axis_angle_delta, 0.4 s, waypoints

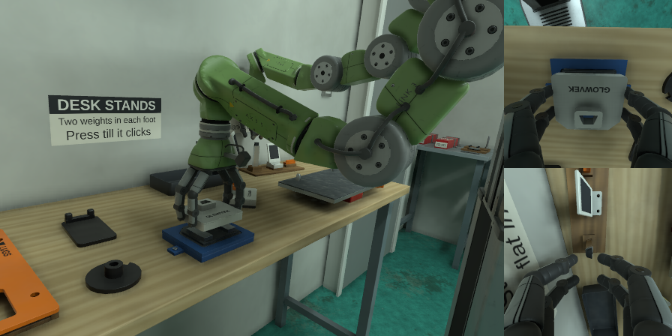R 611 -382 144, 0 0 -100, -92 39 0, 28, tips 18 -22 146, 18 22 147, -18 22 147, -18 -22 147. L 412 163 66, 0 0 -100, 27 96 0, 97, tips 18 58 147, 18 -56 147, -18 -56 147, -18 58 147. Base. Camera 53 697 318, 44 -86 -24, -88 -47 7

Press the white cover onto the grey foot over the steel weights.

right position: 0.0 0.0 0.0; gripper: 2.8; thumb: 0.0 0.0 0.0; index: 0.0 0.0 0.0; middle: 0.0 0.0 0.0; ring: 0.0 0.0 0.0
left position: -0.1 0.0 -0.6; rotation: -0.12 0.35 0.93 0.9; gripper: 8.2; thumb: 0.0 -3.0 -0.1; index: 0.0 4.5 -0.6; middle: 0.0 4.5 -0.6; ring: 0.0 -4.8 -0.6
base: 0.0 0.0 0.0
